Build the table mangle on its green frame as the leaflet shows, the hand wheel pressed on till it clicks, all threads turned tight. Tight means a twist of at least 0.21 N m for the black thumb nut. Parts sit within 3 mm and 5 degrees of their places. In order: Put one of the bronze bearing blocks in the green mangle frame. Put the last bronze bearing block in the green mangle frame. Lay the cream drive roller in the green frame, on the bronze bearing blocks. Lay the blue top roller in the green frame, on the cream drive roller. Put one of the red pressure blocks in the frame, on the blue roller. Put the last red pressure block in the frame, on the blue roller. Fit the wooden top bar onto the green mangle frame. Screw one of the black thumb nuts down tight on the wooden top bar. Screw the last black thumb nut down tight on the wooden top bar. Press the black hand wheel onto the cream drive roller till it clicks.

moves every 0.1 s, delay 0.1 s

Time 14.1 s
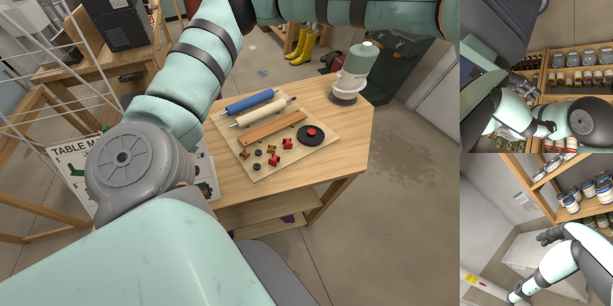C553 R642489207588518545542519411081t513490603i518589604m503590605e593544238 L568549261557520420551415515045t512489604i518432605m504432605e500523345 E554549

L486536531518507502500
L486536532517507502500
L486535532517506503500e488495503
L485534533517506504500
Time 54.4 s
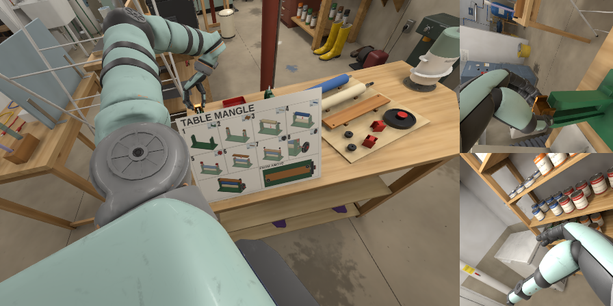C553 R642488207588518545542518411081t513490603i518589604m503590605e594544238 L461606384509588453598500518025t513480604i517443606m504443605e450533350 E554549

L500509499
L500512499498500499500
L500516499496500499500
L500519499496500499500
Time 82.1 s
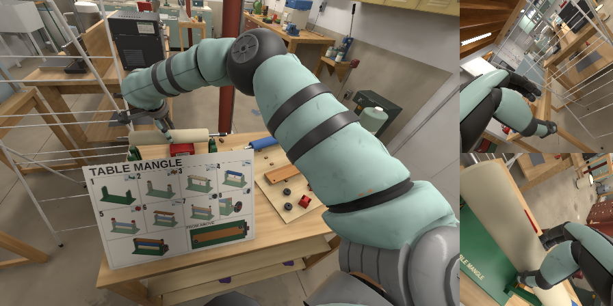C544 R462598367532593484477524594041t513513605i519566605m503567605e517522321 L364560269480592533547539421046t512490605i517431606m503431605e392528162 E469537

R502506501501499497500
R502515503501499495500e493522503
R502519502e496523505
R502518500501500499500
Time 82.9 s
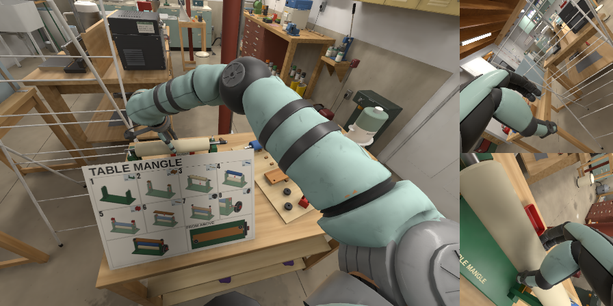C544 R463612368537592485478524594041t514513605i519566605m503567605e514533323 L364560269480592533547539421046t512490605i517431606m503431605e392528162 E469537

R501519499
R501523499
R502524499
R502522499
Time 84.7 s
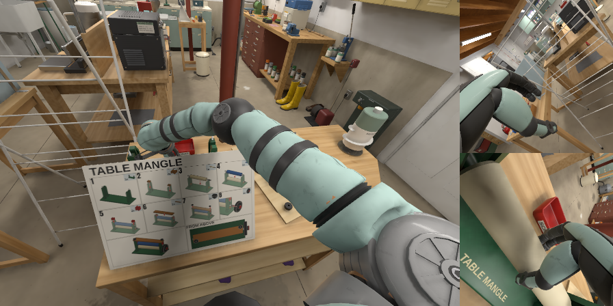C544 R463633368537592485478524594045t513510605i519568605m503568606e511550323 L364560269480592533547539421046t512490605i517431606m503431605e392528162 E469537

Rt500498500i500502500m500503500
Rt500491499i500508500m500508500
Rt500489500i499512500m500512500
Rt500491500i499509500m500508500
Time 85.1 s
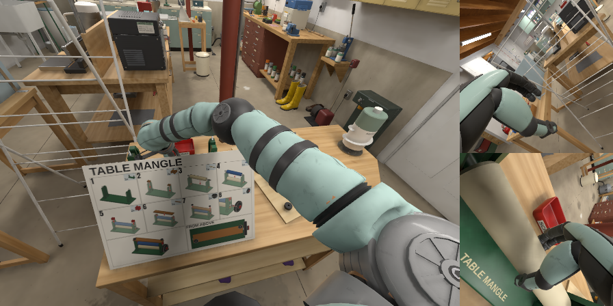C544 R463633368537592485478524594060t513504604i519576606m503576606e511550323 L363560269480592533547539421046t512490605i517431606m503431605e391528162 E469537

Rt499496500i499502500m500503500
Rm500498500
Rt500501500
Rt500501500
hold
R500491500
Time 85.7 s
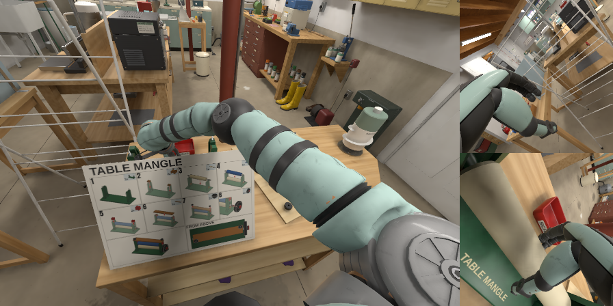C544 R463633368537592485478524594065t513500604i518578606m503578606e511550323 L363560269480592533547539421046t512490605i517431606m503431605e391528162 E469537

R498478500
R497466501
R497458501
R498454500501499500500
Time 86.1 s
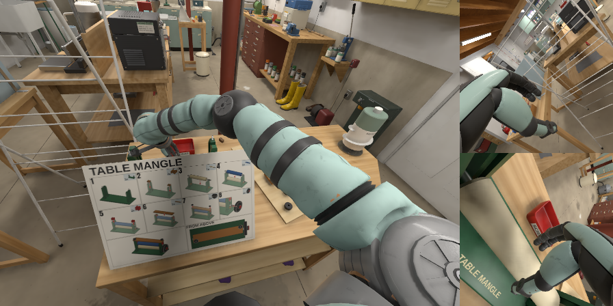C544 R461622369537592485478524594065t513500604i518578606m503578606e512542324 L364560269480592533547539421046t512490605i517431606m503431605e392528162 E469537

R500450500
R502448500501499500500e506470497
R502447500501499500500e504471495
R507448502501499499500e508472495
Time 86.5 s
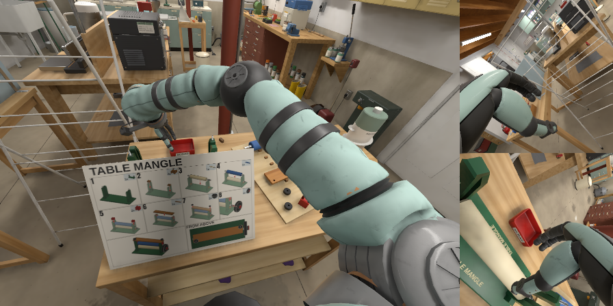C544 R461598369537592488476522595065t513500604i518578606m503578606e516528323 L363560269480592533547539421046t512490605i517431606m503431605e391528162 E469537

R515451505502498499500
R525459510502498499500
R535470516502498499500
R542482520503497499500
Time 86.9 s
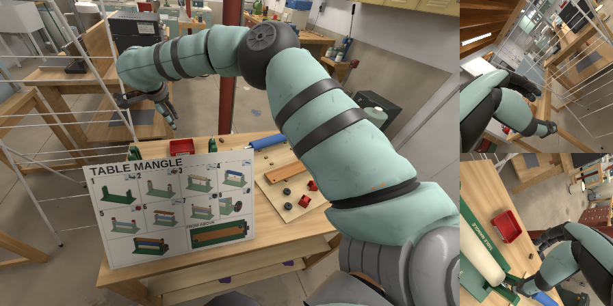C544 R469582373538592492474520594065t513500604i518578606m503578606e526517324 L363560269480592533547539421046t512490605i517431606m503431605e392528162 E469537

R546490522503497500500
R547496522503498499500
R546499522503498499500
R546499522503497499500e533500505
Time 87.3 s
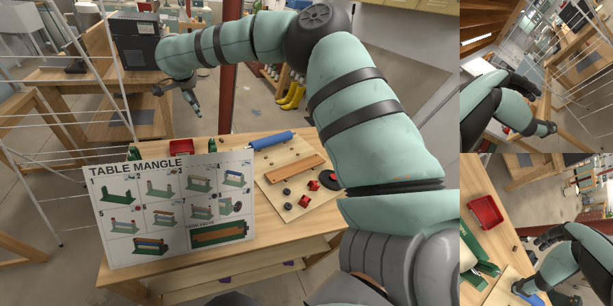C544 R488578383540592498470515594065t513500604i518578606m503578606e544514327 L363560269480592533547539421046t512490605i517431606m503431605e391528162 E469537

R547499521503497499500e533500503
R547499521503497499500
R547500522503498499500
R547502522503498500500
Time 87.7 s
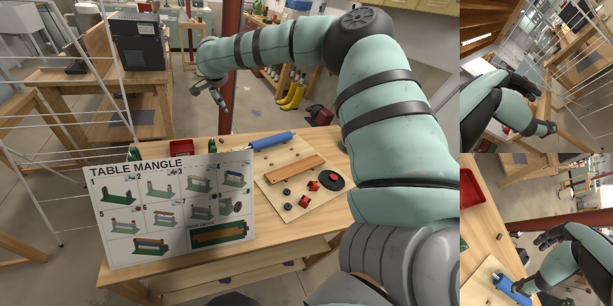C544 R508579393541591504466512593065t513500604i518578606m503578606e559515328 L363560269480592533547539421046t512490605i517431606m503431605e391528162 E469537

R546507522503497500500
R544513521503497499500
R542520519503498499500
R538526518503498499500e514515502
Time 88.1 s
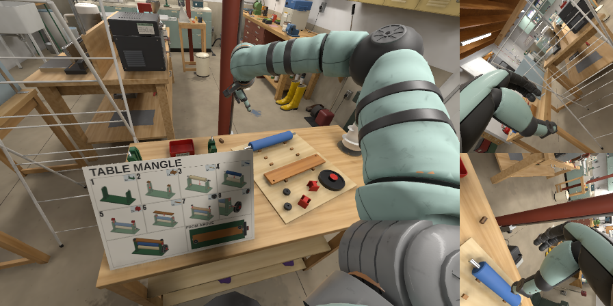C544 R530585404541591510462507592065t513500604i518578606m503578606e572521328 L363560270480592533547539421046t512490605i517431606m503431605e391528162 E469537

R535531516503497499500e510514502
R533534515503498500500
R531535514503498500500
R530537514
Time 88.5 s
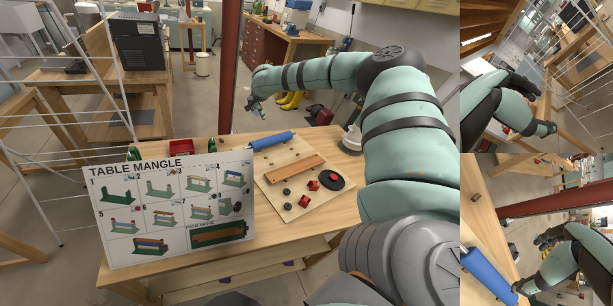C544 R543599411541590514459505591065t513500604i518578606m503578606e576528329 L363560269480592533547539421046t512490605i517431606m503431605e391528162 E469537

R530537514502498500500
R530537513503497500500
R529537513503497499500
R526533512503498499500
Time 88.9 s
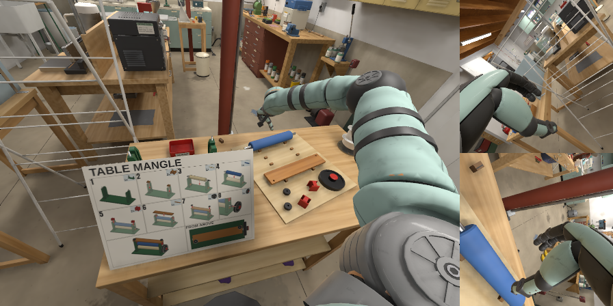C544 R556616417541589518456502590065t513500604i518578606m503578606e577540332 L363560269480592533547539421046t512490605i517431606m503431605e391528162 E469537

R521526509
R514516506502499500500
R506505502
hold
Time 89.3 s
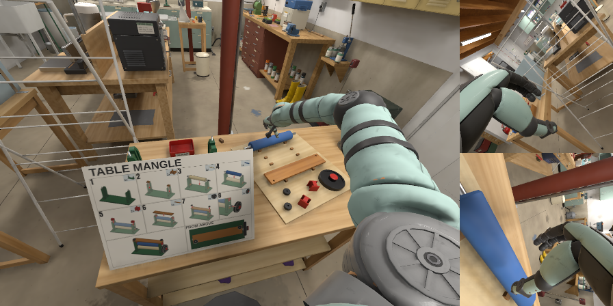C544 R564626421542588521454500589065t513500604i518578606m503578606e576547332 L363560269480592533547539421046t512490605i517431606m503431605e391528162 E469537

hold
hold
hold
hold
R499499499
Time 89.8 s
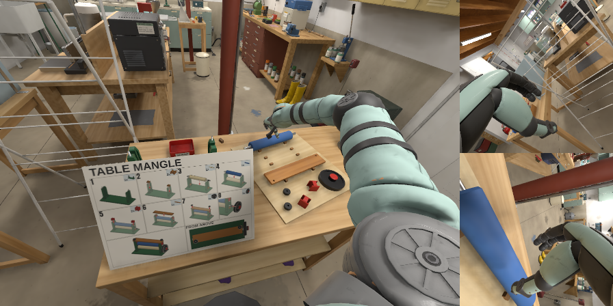C544 R564626421542588522454500589065t513500604i518578606m503578606e576547333 L363560269480592533547539421046t512490605i517431606m503431605e391528162 E469537

hold
hold
R500498498
hold
R501501499
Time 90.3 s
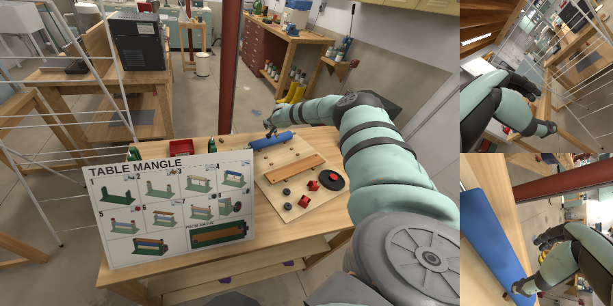C544 R564626421542588522454500589065t513500604i518578606m503578606e576547333 L363560269480592533547539421046t512490605i517431606m503431605e391528162 E469537

R503512500
R504523501500501500500
R504524501
R504521500
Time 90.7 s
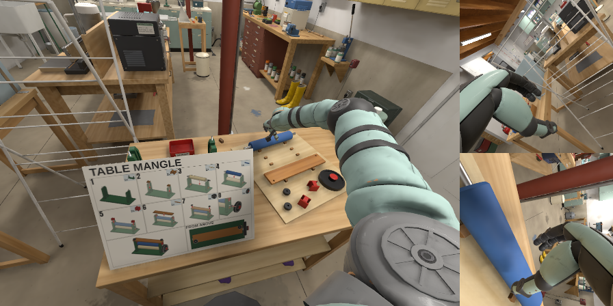C544 R565633422542588521455500589065t513500604i518578606m503578606e573554334 L363560269480592533547539421046t512490605i517431606m503431605e391528162 E469537

R503517500
R502513500
R501507499
hold
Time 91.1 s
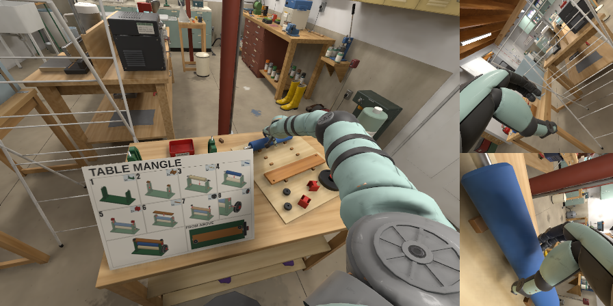C544 R566641422542588521455500589065t513500604i518578606m503578606e571560334 L363560269480592533547539421046t512490605i517431606m503431605e391528162 E469537

hold
hold
Rt500505500i500496500m500496500
hold
Rt500505500m500496500
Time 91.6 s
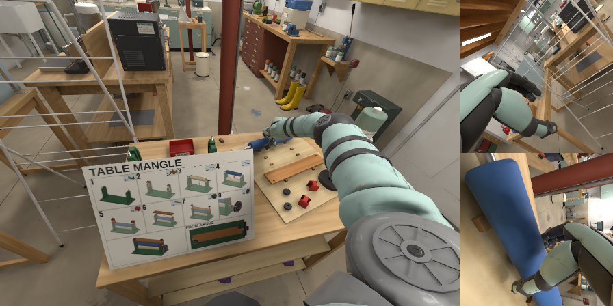C544 R566641423542588521455500589058t513504604i518575606m503575606e571560334 L363560269480592533547539421046t512490605i517431606m503431605e391528162 E469537

Rt500505500i500496500m500495500
Rt500505500m500495500
Rt500505500i500496500m500495500
Rt500504500i500496500m500494500
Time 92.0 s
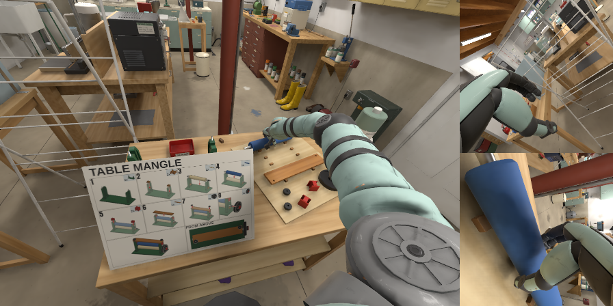C544 R566641423542588521455500589048t513509604i518571606m503569606e571560334 L363560269480592533547539421046t512490605i517431606m503431605e391528162 E469537

Rt500504500i500496500m500494500
Rt500499500i500496500m500497500
Ri500495500m500500499
Ri500495500m500500499
Rt500508500m500496499
Rt501524496i500486497m500490498
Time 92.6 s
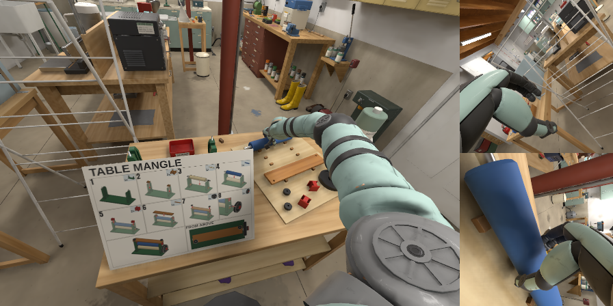C544 R566641423542588521455500589044t513510605i518566606m503567605e571560334 L363560269480592533547539421046t512490605i517431606m503431605e391528162 E469537

Rt503537489i499477493m500486496
R501491498t503539487i499474492m500485496
R501477498t504540485i499473491m501483495
R498462497
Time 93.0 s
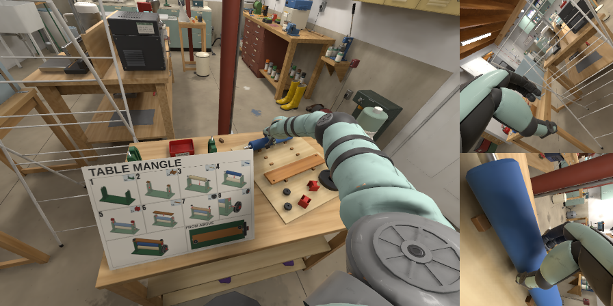C545 R566636422542588521455500589040t515512605i518565605m503566605e572557333 L363560269480592533547539421046t512490605i517431606m503431605e391528161 E469537

R492453493500501500500t502539485e511465498
R485451489499501500500e507463497
R476455485498501500500
R469460482498502499500
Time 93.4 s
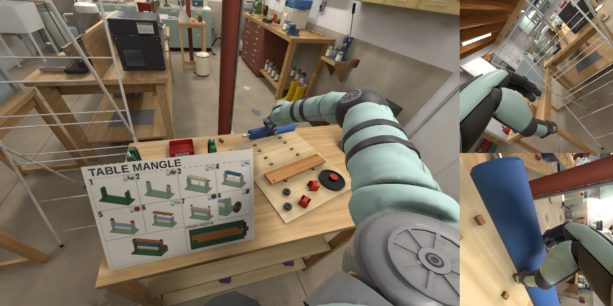C544 R559618418542589519456502590040t515512605i518565605m504565605e577541332 L363560269480592533547539421046t512490605i517431606m503431605e391528162 E469537

R465463481498502499500
R463464481498502499500
R463464480498503499500t500540486
R462466479497503499500e486481499
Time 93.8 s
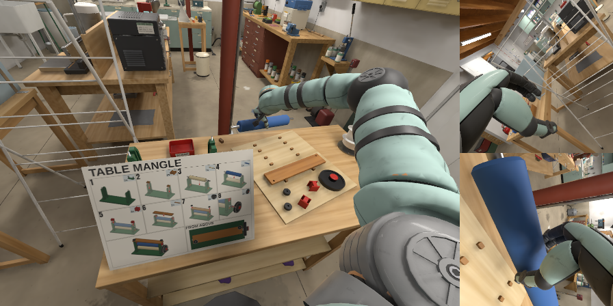C544 R545606411544588515459504591040t515512605i518565605m504565605e576532330 L363560269480592533547539421046t512490605i517431606m503431605e391528162 E469537

R460468478497502499500e482482500
R459472478497502499500e478484501
R457476477497503499500e472485502
R456481476497503499500
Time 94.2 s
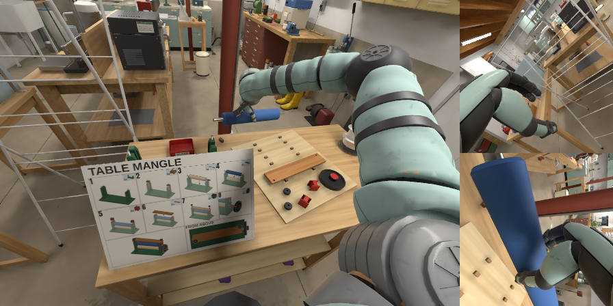C544 R525594400546588509463510593040t514512605i518564605m504565605e568524330 L363560269480592533547539421046t512490605i517431606m503431605e391528162 E469537

R455485475498503499500
R454489475497503499500
R454493476497503499500
R455496476497503499500t500540485i499474492
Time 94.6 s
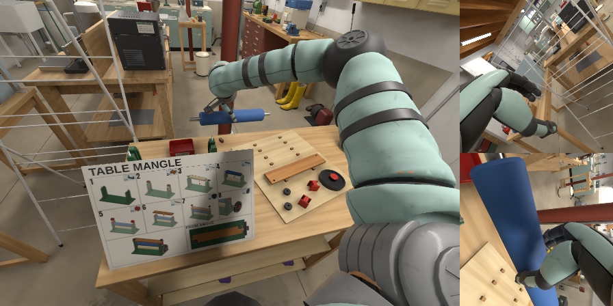C544 R508592391548588504467514594040t514512605i518564605m504565605e554521330 L363560269480592533547539421046t512490605i517431606m503431605e391528162 E469537

R456496475497503499500
R456496476497502499500e459501495
R456496476497502499500e456504494
R456496476498503500500e458505491
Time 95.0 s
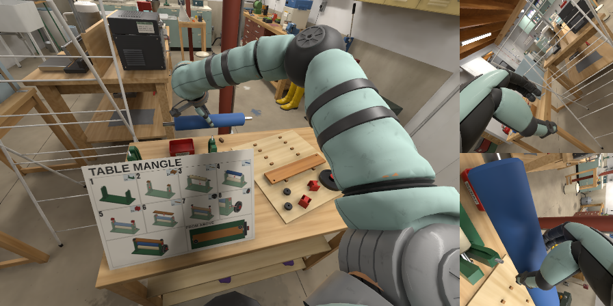C544 R488592381550587498471519594040t513512605i518564605m504566605e536521329 L363560269480592533547539421046t512490605i517431606m503431605e391528162 E469537

R456496475498503500500e456507489
R456497476497503499500
R457497477497502499500
R466504480498502500500
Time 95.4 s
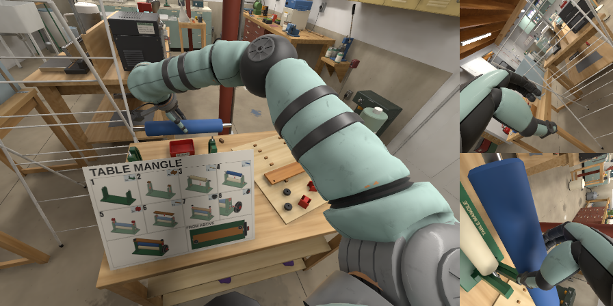C544 R466592370551586491476524594040t513512605i518564605m504566605e518526323 L363560269480592533547539421046t512490605i517431606m503431605e392528162 E469537

R479512487
R492513494500500500500
R499505498
hold
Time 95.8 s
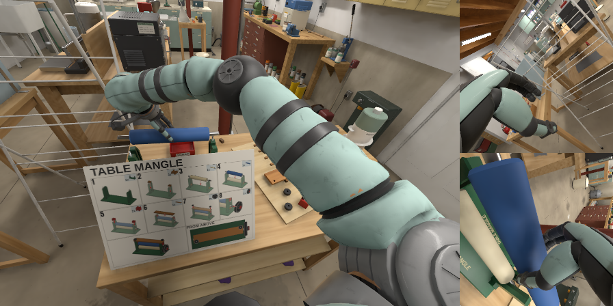C544 R462597367551586490477524594040t513512605i518564605m504566605e512531321 L364560269480592533547539421046t512490605i517431606m503431605e392528162 E469537

hold
R502496499
hold
hold
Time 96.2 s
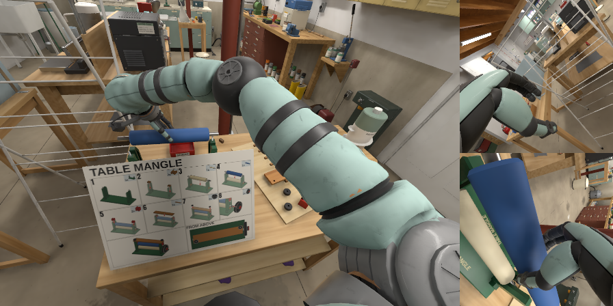C544 R462597368551586490477524594040t513512605i518564605m504566605e512531321 L363560269480592533547539421046t512490605i517431606m503431605e392528162 E469537

R503496500
R504496499
hold
R502496499
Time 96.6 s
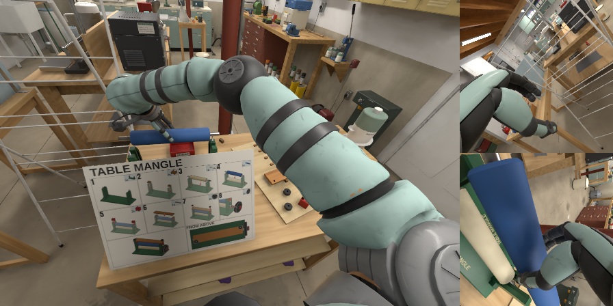C544 R462597367551586490477524594040t512512605i518564605m504566605e512531321 L363560269480592533547539421046t512490605i517431606m503431605e391528162 E469537

hold
R501497499
R501505500500501497500
R500515500501500495500
R500519499501500496500
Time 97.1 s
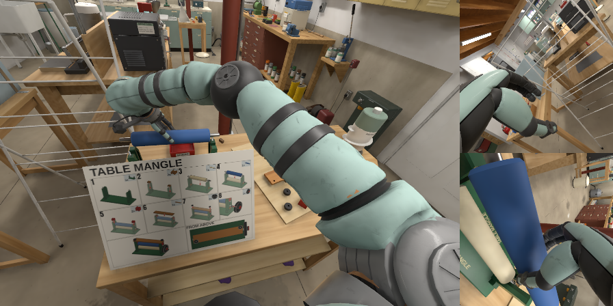C544 R462601368554584491478525594040t512512605i518564605m504566605e509535320 L363560269480592533547539421046t512490605i517431606m503431605e391528162 E469537

R501517499
R501514499
R502510499
R502508499
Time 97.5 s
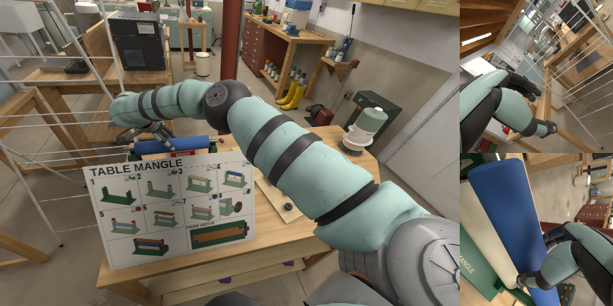C544 R462610368555583491479525595040t512512605i518564605m504566605e507541320 L364560269480592533547539421046t512490605i517431606m503431605e392528162 E469537

R502508498t503540485
R501511498
R501514499
R501513499
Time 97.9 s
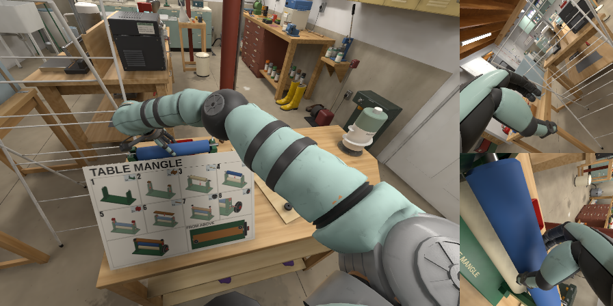C544 R462616368555583491479525595040t513512605i518564605m504566605e506546320 L363560269480592533547539421046t512490605i517431606m503431605e392528162 E469537

R502512499
R502508499
R502505498
R502501498
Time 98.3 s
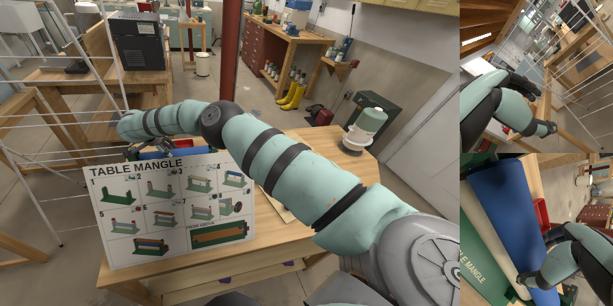C544 R462621368555583491479525595040t513512605i518564605m504566605e506550319 L363560269480592533547539421046t512490605i517431606m503431605e392528162 E469537

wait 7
R502497499t502524495i500485497m500491498
Rt500502500i500499500m500499500
Rt500499500i500501500m500501500
Rt500499500i499501500m500501500
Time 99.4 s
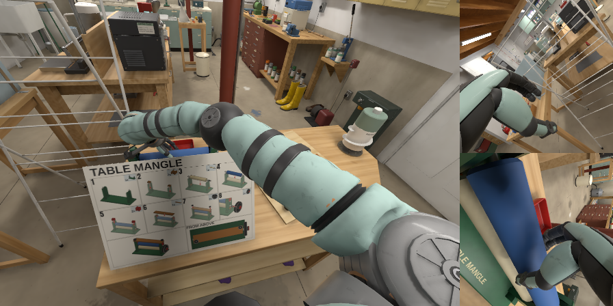C544 R462622368555583491479525595045t513510605i518567605m504568606e506550319 L363560269480592533547539421046t512490605i517431606m503431605e391528162 E469537

Rt500499500i499501500m500502500
Rt500498500i500502500m500502500
Rt500492499i500508500m500508500
Rt500489499i500515499m500512499
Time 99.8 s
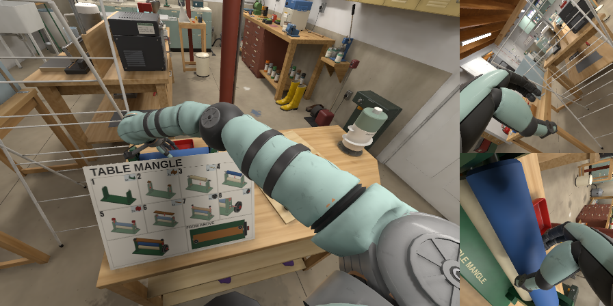C544 R462622368555583491479525595050t513507605i518570605m504571606e506550319 L363560269480592533547539421046t512490605i517431606m503431605e391528162 E469537

Rt500492500i500511500m500509500
Rt500497500i500504500m500503500
Ri500498500
hold
